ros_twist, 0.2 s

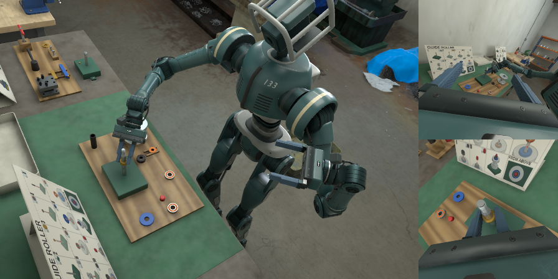R 585 -113 128, 54 51 -67, 69 -73 0, 26. L 328 307 423, 62 -78 -7, -78 -62 6, 110. Base. Camera 918 606 1095, -50 -48 -72, -79 59 15

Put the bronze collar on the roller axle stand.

right_twist: {linear: {x: 0.002, y: -0.004, z: -0.136}, angular: {x: 0.00, y: 0.00, z: 0.00}}
right_gripper: {position: 0.000}
left_twist: {linear: {x: 0.000, y: 0.000, z: 0.000}, angular: {x: 0.00, y: 0.00, z: 0.00}}
left_gripper: {position: 0.110}
cmd_vel: {linear: {x: 0.000, y: 0.000}, angular: {z: 0.00}}
